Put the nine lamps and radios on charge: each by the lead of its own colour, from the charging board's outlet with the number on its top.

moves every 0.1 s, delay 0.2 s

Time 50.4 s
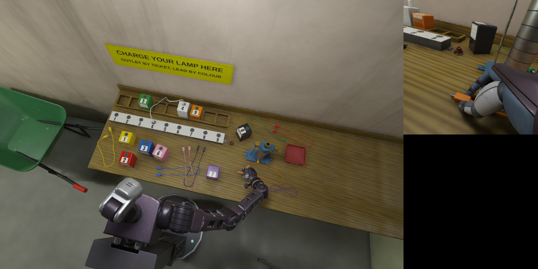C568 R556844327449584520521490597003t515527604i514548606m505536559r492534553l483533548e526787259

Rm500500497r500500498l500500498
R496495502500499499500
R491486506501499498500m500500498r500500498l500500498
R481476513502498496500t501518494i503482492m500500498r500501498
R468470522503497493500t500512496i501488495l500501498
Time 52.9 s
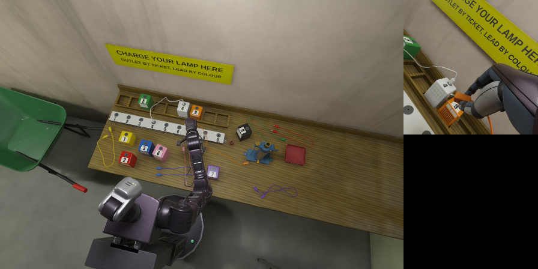C568 R469789388493589546483454587004t515526604i514548606m505538553r492536547l482535543e496794293

R467484535507500492500t502516495i503484493e501472537
R487496535505502489500t501518494i503484493e504474530
R511510526501504487500t500520493i502482492e506483517
R530521510497507485500t501522492i501479490e509494503
R539527495495509484500t501519493i502483492e509504491
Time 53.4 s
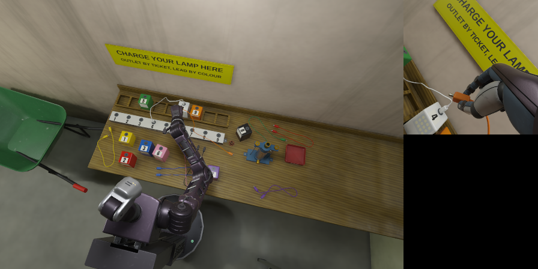C568 R459784404509584553476450583004t516526605i515547605m505538553r492536547l482535543e496782309

R542529486493510483500t501513496i502489496e509508486
R541529484493510482500t500510497i501491497e510507486
R540529483492509482500
R539528484492508482500
R541529484491508482500
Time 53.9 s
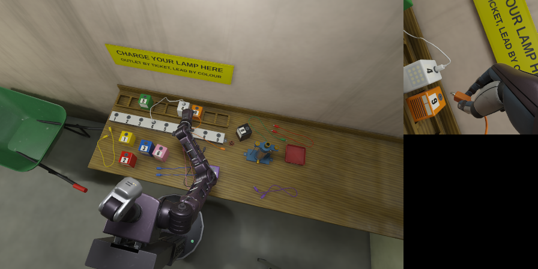C568 R480798400540582541477465591004t516527605i513548606m505538552r492536547l482535543e501785304

R541530484492508482500
R541530484492507482500
R541531484491506482500
R541532484491505482500
R539532484492504482500
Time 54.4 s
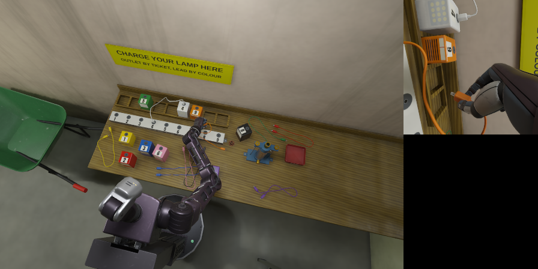C568 R502812392568569524481484597004t516527604i513548606m505538552r492536547l482535543e507786299

R534530486493503485500
R525526490494502488500t498509497i502489496
R516521494496502493500
R506515497498501496500
R501507498
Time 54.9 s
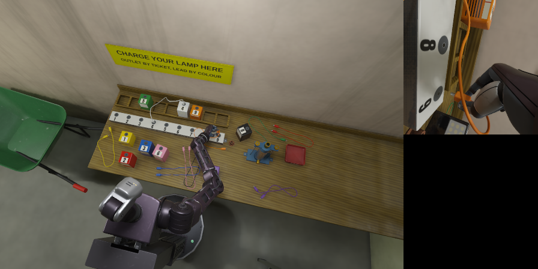C568 R518826386583554514484499599004t515526604i513548606m505538552r492536547l482535543e508787296

hold
hold
hold
R498501500502500500500
R497503500503500499500
R496505499
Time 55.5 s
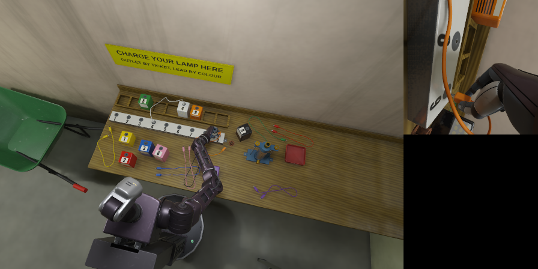C568 R519828386584553513485499599004t515526604i513548606m505538552r492536547l482535543e507788296

R497505499
R499505499502500500500
R499505499503500500500
R499506498504500501500t501511497
R499507498504500501500t502513497i502488496
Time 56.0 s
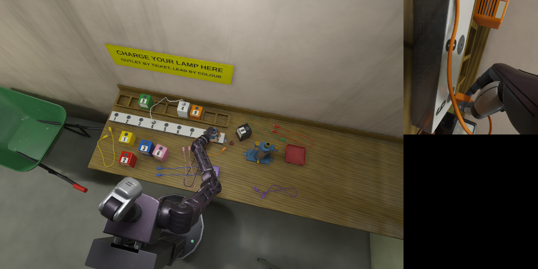C568 R518830386584551516485495599004t514526604i513548606m505538552r492536547l482535543e506789295

Rt502515496i502485494
R500504499t503516495i503483493
Rt504517494i504480491
Rt503519493i504479490
Rt504520492i505478489
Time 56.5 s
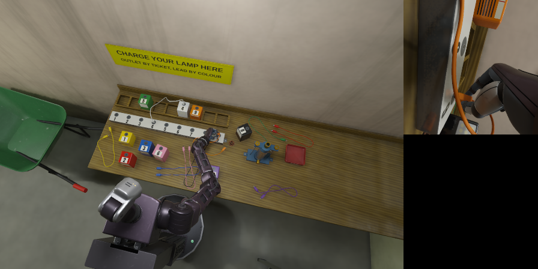C568 R518832386584551518485491598003t513527604i513548606m505538552r492536547l482535543e505790294

Ri504478490
Ri504479490
hold
R500504499500500500500t504524490i505475487
R501505499501500501500t505525489i506474486
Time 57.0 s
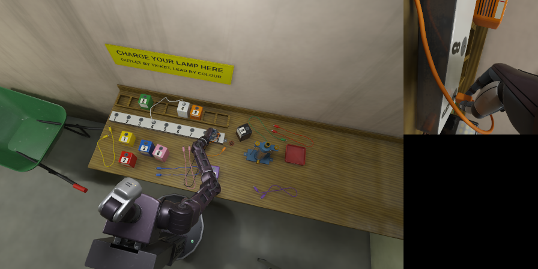C568 R518832386584551518485491598003t514528604i513548606m505538553r492536547l482535543e505790294

R501507499502500502500
R501509499502500502500i506473486
R501509499502500502500
R501510499502500502500
R501510499501500502500
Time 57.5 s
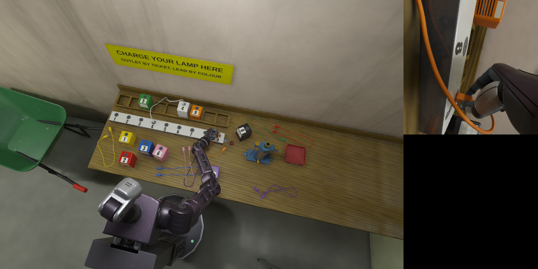C568 R518833386583552520485488598002t512528604i513548606m505538552r492536547l482535543e505790294

hold
R501509499t505524489i506473486
hold
hold
R500504500499500500500t505520492i505476489
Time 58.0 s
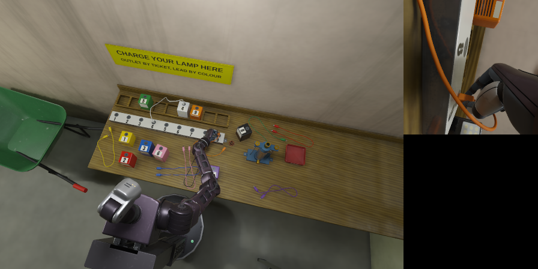C568 R518834386582553521485485598001t510529603i513549606m505538553r492536547l482535543e505790293

R499500500500500500500t503509498i502489497
R499500500t500499500i500501500e503498500
Rt500497500i500503500e503498501
Rt500496499i499504499
Rt502489500i500511499m500499504r500500502l500498502
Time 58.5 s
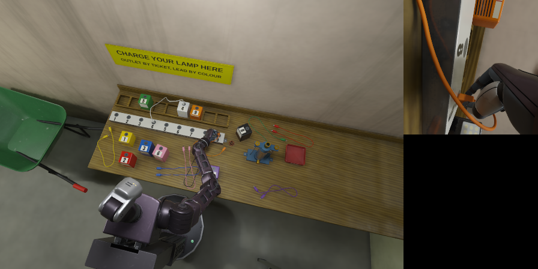C568 R518833386582553521485485598005t509527604i513552606m505538553r492536547l482535543e506790293

R499499500i500509499r500499503l500499502
Rt502495501i500506500m500499507r500498506l501498505
Rt502499501i500501500m500500505l501499503
R498498499i500499500m500500505l500500502
R490492498499497499500r500500502l500500501
